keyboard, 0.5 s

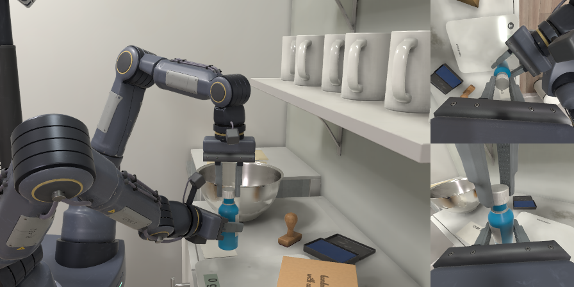R 35 401 906, 67 34 66, 70 0 -71, 44. L 32 321 903, 0 100 1, -100 0 5, 29. Camera 526, 0 23 97, 100 -1 0

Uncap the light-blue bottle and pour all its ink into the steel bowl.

R> x6 L> a15 r47 w33 l1 x6
